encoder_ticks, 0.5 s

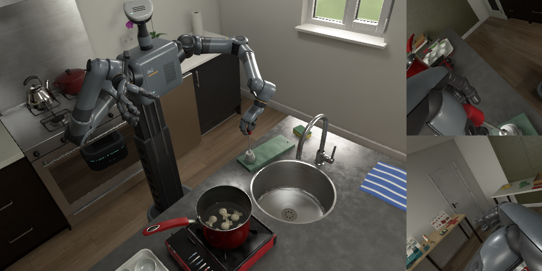R joints 14 68 40 127 -136 91 -74, 512 -381 1585, 89 25 -37, 29 -96 5, 96, tips 17 -13 122, 29 106 123, 6 107 125, -18 107 121. L joints 58 65 -65 99 114 -63 -66, 528 160 1142, -1 1 -100, 19 98 1, 36, tips 17 -20 124, 26 -73 125, 6 -73 125, -13 -41 67. Torso joints 921. Base. Camera 1239 -839 2100, -57 54 -62, 75 66 -11
2206,2819,2505,3493,505,3080,1203,96,17,-13,122,29,106,123,6,107,125,-18,107,121,2705,2782,1306,3175,3348,1335,1300,36,17,-20,124,26,-73,125,6,-73,125,-13,-41,67,921,0,0,2048

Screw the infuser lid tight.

2207,2819,2504,3493,504,3081,1204,96,17,-13,122,29,106,124,6,107,125,-18,107,121,2655,2916,1218,3414,2871,1646,2117,36,17,-21,124,26,-72,125,6,-73,124,-13,-41,67,921,0,0,2048
